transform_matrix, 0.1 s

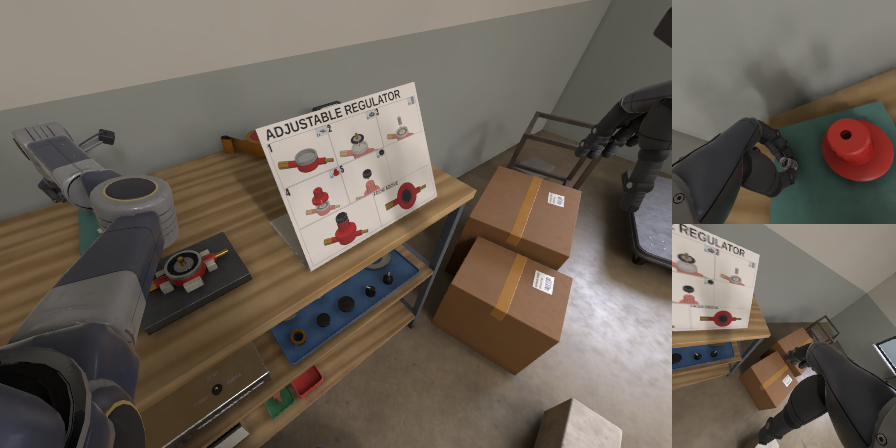R 481 -256 292, 0 0 -100, 100 0 0, 96, tips 15 -12 123, 21 106 124, 4 106 125, -13 107 122, -28 104 102. L 516 732 35, 0 0 -100, -34 -94 0, 14, tips 16 -31 124, 24 -60 125, 6 -60 125, -10 -41 66, -22 -39 59. Base. Head 12 44. Camera 114 18 493, 70 15 -70, 21 -98 0
right matrix: 0.000 1.000 -0.002 0.481 1.000 0.000 0.000 -0.256 0.000 -0.002 -1.000 0.292; gripper: 0.096; thumb: 0.015 -0.012 0.123; index: 0.021 0.106 0.124; middle: 0.004 0.106 0.125; ring: -0.013 0.107 0.122; little: -0.028 0.104 0.102
left matrix: 0.939 -0.343 0.001 0.516 -0.343 -0.939 -0.004 0.732 0.003 0.004 -1.000 0.035; gripper: 0.014; thumb: 0.016 -0.031 0.124; index: 0.024 -0.060 0.125; middle: 0.006 -0.060 0.125; ring: -0.010 -0.041 0.066; little: -0.022 -0.039 0.059
base: 0.000 0.000 0.000
head: 0.211 0.769

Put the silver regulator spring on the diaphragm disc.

right matrix: 0.000 1.000 -0.001 0.481 1.000 0.000 0.001 -0.256 0.001 -0.001 -1.000 0.292
left matrix: 0.939 -0.343 0.001 0.516 -0.343 -0.939 -0.005 0.732 0.003 0.004 -1.000 0.035; gripper: 0.000; thumb: 0.016 -0.037 0.122; index: 0.023 -0.056 0.124; middle: 0.006 -0.057 0.123; ring: -0.010 -0.041 0.063; little: -0.021 -0.039 0.056
base: 0.000 0.000 -0.001
